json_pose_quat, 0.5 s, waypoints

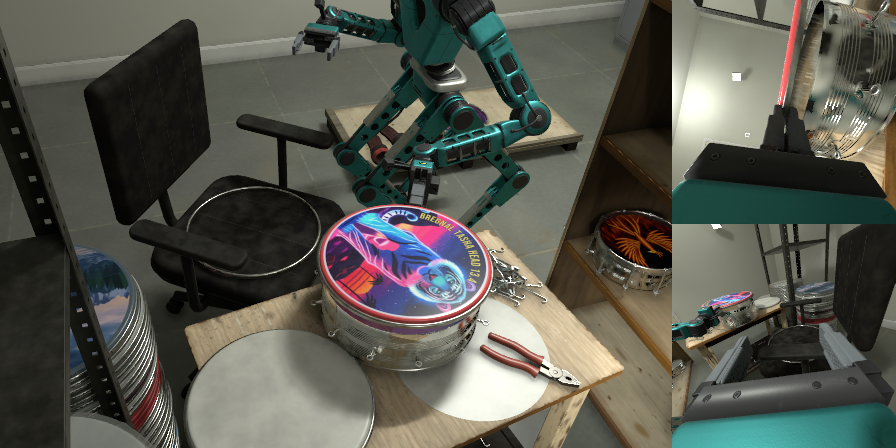R 378 -72 779, 53 84 -7, 85 -53 2, 94. L 320 579 705, 50 87 5, 3 4 -100, 8. Camera 852 1585 1628, -24 -71 -66, -95 30 3
{"right": {"position": [0.378, -0.072, 0.779], "rotation": [0.324, -0.637, -0.359, -0.600], "gripper": 0.094}, "left": {"position": [0.320, 0.579, 0.705], "rotation": [0.700, -0.665, 0.178, -0.187], "gripper": 0.008}}

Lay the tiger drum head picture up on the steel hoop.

{"left": {"position": [0.323, 0.583, 0.735], "rotation": [0.708, -0.658, 0.177, -0.187], "gripper": 0.000}}
